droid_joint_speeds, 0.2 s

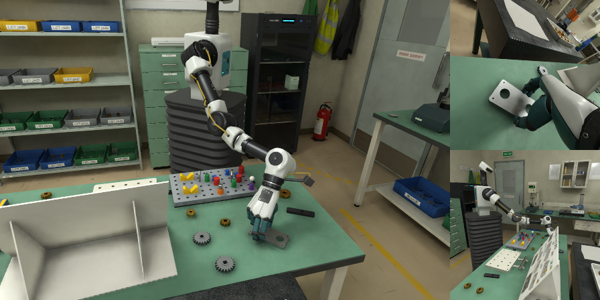R joints 40 27 44 -16 -78 83, 495 -595 15, 0 0 -100, -11 -99 0, 52, tips 15 11 124, 24 78 125, 6 78 125, -10 40 60, -21 40 54. Torso joints 352. Base. Camera 652 -1253 624, -37 81 -45, 91 42 3

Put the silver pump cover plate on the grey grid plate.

[-0.45, 0.13, 1.18, 0.32, -0.44, -0.57, 0.61, 0.000, 0.000, 0.000, 0.000, 0.000, 0.000, 0.000, 0.000, 0.000, 0.000, 0.000, 0.000, -0.001, 0.003, -0.005, 0.000, 0.000, 0.000, 0.00]
